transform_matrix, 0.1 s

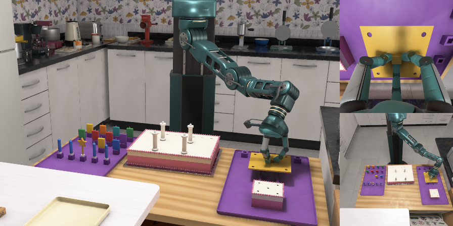R 602 299 72, -1 0 -100, -76 65 1, 20, tips 0 -20 152, 18 10 152, -13 8 151. Base. Camera 1989 39 653, -95 -7 -29, -8 100 1
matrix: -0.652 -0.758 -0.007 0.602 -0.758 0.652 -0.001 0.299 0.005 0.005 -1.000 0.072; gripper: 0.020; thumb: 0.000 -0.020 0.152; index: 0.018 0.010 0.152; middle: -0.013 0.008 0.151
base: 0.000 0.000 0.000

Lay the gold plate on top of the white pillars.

matrix: -0.653 -0.758 -0.008 0.602 -0.758 0.653 -0.001 0.299 0.006 0.006 -1.000 0.087; gripper: 0.005; thumb: 0.000 -0.003 0.144; index: -0.002 -0.004 0.140; middle: 0.005 -0.002 0.140
